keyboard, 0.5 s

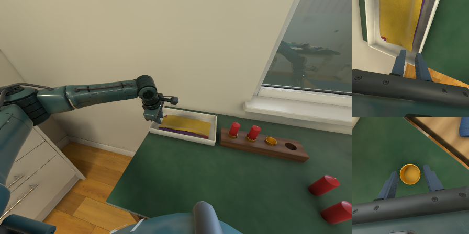R 787 447 287, 38 88 29, 59 1 -81, 54. L -74 373 454, 11 93 36, -25 38 -89, 21. Base. Camera 481, 0 62 78, 100 0 0

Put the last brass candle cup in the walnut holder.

R> f1 x9
